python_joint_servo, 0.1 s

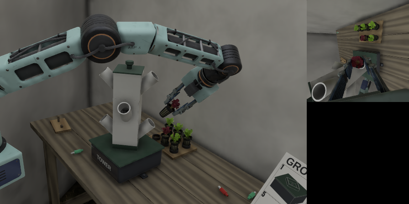R joints 49 59 16 47 24 94 -39, 567 -280 259, 17 64 -75, 2 -76 -65, 38. Torso joints 333. Base. Camera -216 -713 653, 76 51 -40, 58 -81 7
arm.servo_j([0.862, 1.034, 0.276, 0.814, 0.417, 1.636, -0.681])
arm.gripper.move(0.038)
torso.move(0.333)
base.move(0.000, 0.000, 0.000)

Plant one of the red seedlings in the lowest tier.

arm.servo_j([0.858, 1.063, 0.279, 0.789, 0.399, 1.691, -0.714])
